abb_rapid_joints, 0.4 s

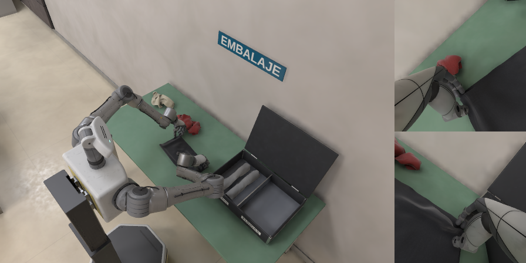R joints 67 32 -104 99 19 -73 119, 648 -54 29, 12 -2 -99, 98 -16 12, 29, tips 15 28 134, 24 73 136, 7 73 136, -11 73 131. L joints 79 46 -116 81 69 -31 62, 722 251 29, -26 5 -96, -95 15 26, 29, tips 15 -27 134, 24 -73 135, 6 -73 135, -11 -72 131. Torso joints 792. Base. Camera -154 -811 1603, 47 47 -75, 72 -69 2
T_ROB_R: MoveAbsJ [67.2,32.3,-103.6,98.9,18.6,-73.2,119.2], vmax, fine, tool0;
T_ROB_R: g_MoveTo 29.1;
T_ROB_R: Set_thumb [14.8,27.9,134.4];
T_ROB_R: Set_index [24.5,73.2,135.7];
T_ROB_R: Set_middle [6.6,73.3,135.5];
T_ROB_R: Set_ring [-11.1,73.3,131.3];
T_ROB_L: MoveAbsJ [79.3,45.6,-115.7,81.5,69.0,-30.6,62.1], vmax, fine, tool0;
T_ROB_L: g_MoveTo 29.4;
T_ROB_L: Set_thumb [14.7,-27.4,134.3];
T_ROB_L: Set_index [24.5,-73.2,135.5];
T_ROB_L: Set_middle [6.2,-72.8,135.1];
T_ROB_L: Set_ring [-11.4,-72.4,131.2];
Set_torso [792.4];
Set_base [0.0,0.0,0.0];

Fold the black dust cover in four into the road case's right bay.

T_ROB_R: MoveAbsJ [67.4,32.3,-103.4,98.1,19.5,-72.5,118.4], vmax, fine, tool0;
T_ROB_R: g_MoveTo 27.8;
T_ROB_R: Set_thumb [14.8,28.9,134.4];
T_ROB_R: Set_index [24.6,72.8,135.2];
T_ROB_R: Set_middle [6.6,73.7,135.7];
T_ROB_R: Set_ring [-11.1,73.7,131.2];
T_ROB_L: MoveAbsJ [79.0,45.4,-115.4,80.7,68.9,-30.0,61.9], vmax, fine, tool0;
T_ROB_L: g_MoveTo 28.4;
T_ROB_L: Set_thumb [14.6,-28.6,134.7];
T_ROB_L: Set_index [24.6,-74.0,135.0];
T_ROB_L: Set_middle [6.6,-72.4,134.7];
T_ROB_L: Set_ring [-11.4,-73.6,131.5];
